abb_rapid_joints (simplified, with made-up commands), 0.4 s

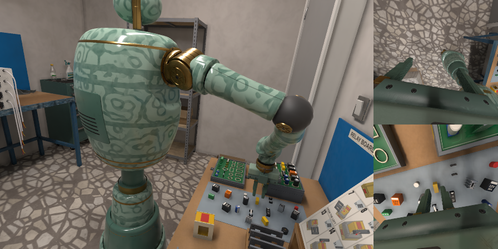R joints 28 78 -69 101 82 -60 26, 290 -459 45, 1 0 -100, 33 -94 1, 24. L joints 106 80 -82 107 155 -141 84, 365 436 439, 0 -1 -100, 0 -100 1, 110. Torso joints 463. Base. Camera -448 -634 554, 74 59 -32, 64 -77 7
T_ROB_R: MoveAbsJ [27.6,77.6,-68.8,100.9,81.5,-59.8,26.1], v10, fine, tool0;
T_ROB_R: g_MoveTo 24.0;
T_ROB_L: MoveAbsJ [106.4,79.9,-82.3,107.1,154.7,-141.4,84.3], v10, fine, tool0;
T_ROB_L: g_MoveTo 110.0;
Set_torso [463.5];
Set_base [0.0,0.0,0.0];

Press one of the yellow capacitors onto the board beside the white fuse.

T_ROB_R: MoveAbsJ [27.4,77.1,-68.9,100.4,81.0,-59.4,25.9], v10, fine, tool0;
